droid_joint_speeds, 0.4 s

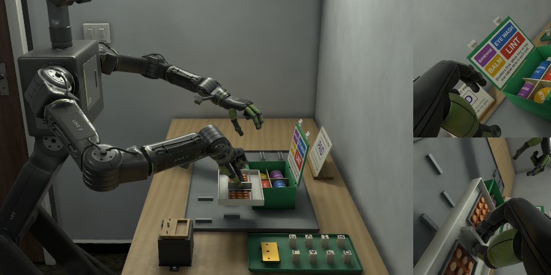R joints 54 48 -59 91 91 -51 -75, 556 -178 135, 48 5 -88, -5 100 3, 4, tips 15 37 124, 23 56 125, 6 56 124, -10 43 56, -22 42 51. L joints 62 55 -76 97 44 -18 31, 600 175 175, 42 -26 -87, -73 47 -49, 64, tips 15 -6 125, 23 -87 126, 6 -84 125, -10 -40 66, -22 -39 59. Torso joints 449. Base. Camera 517 -1499 778, -4 93 -35, 100 3 -2

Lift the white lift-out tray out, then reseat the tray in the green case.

[0.31, -0.58, -0.20, -0.49, -0.14, -0.15, 0.12, 1.00, 0.000, 0.000, 0.000, 0.000, 0.000, 0.000, 0.000, 0.000, 0.000, 0.000, 0.000, 0.000, 0.000, 0.000, 0.000, 0.00, 0.01, 0.00, 0.01, 0.00, -0.01, 0.00, 0.67, 0.000, -0.028, 0.000, 0.000, 0.034, 0.000, 0.000, 0.038, 0.000, 0.000, 0.000, 0.000, 0.000, 0.000, 0.000, -0.003, 0.000, 0.000, 0.000]
